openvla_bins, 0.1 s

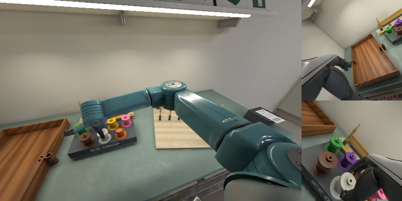R -240 157 501, 1 84 54, -42 -48 77, 42, tips 15 16 124, 24 74 125, 6 73 125. L -485 214 16, 0 84 54, 62 43 -66, 96, tips 15 12 123, 21 -106 124, 4 -106 125. Base. Head -38 33. Camera 503, 0 -84 -54

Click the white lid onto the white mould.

128 128 128 128 128 128 115 128 121 129 129 131 129 128 131 129 128 128 128 128 128 128 255 128 128 128 128 128 128 128 128 128 128 128 128 128 128
